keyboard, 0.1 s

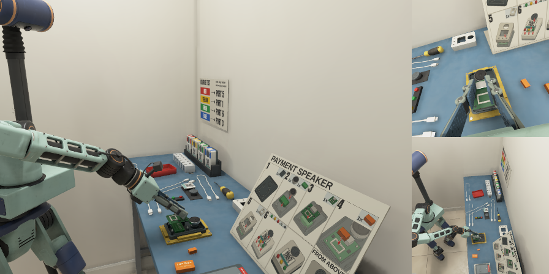R -87 447 881, 69 67 27, 36 0 -93, 25. Base. Camera 1348, 0 22 98, 100 0 0

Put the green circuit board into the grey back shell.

> f3 s1 x25
